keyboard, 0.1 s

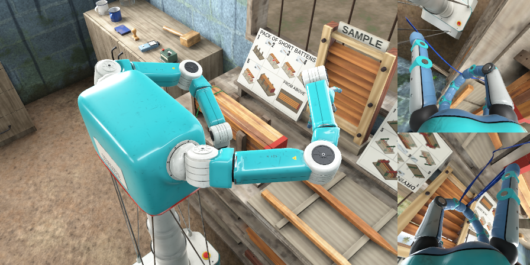R 400 873 958, 38 87 32, -63 0 77, 0, tips 0 -4 111, 87 0 116, 0 7 111, -79 0 120. L 27 1142 906, 1 100 -1, -40 1 92, 0, tips 0 6 111, 85 0 118, 0 -5 110, -85 0 118. Base. Camera 2093, -4 71 70, 100 6 0

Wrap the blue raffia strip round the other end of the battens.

R> a8 r1 w13 L> a3 f12 w4 q2
